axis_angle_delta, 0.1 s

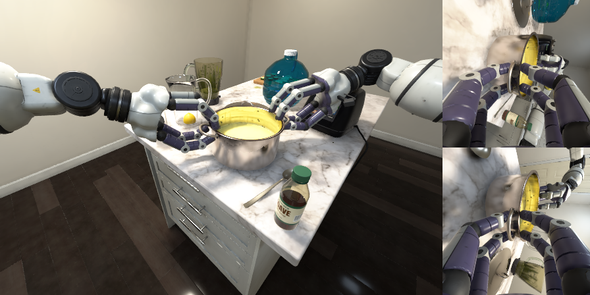R 725 -317 119, -2 89 -45, -2 45 89, 17, tips 29 -22 234, 29 21 234, -29 22 234, -29 -21 234. L 689 -58 120, 20 -88 -44, 9 -43 90, 16, tips 29 21 232, 29 -21 232, -29 -24 232, -29 20 231. Camera 164 -14 415, 80 -13 -58, -16 -99 0

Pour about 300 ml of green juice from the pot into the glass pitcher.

right position: 0.0 0.1 2.2; rotation: -1.00 -0.02 0.09 0.2; gripper: 0.2; thumb: 0.1 2.3 -1.0; index: 0.0 -3.1 -1.4; middle: 0.0 -3.2 -1.4; ring: 0.0 3.1 -1.4
left position: 0.0 0.2 2.2; rotation: 0.83 0.54 0.10 0.4; gripper: 0.1; thumb: 0.0 -1.7 -0.7; index: 0.0 2.2 -1.0; middle: 0.0 2.4 -1.1; ring: 0.0 -2.1 -0.9
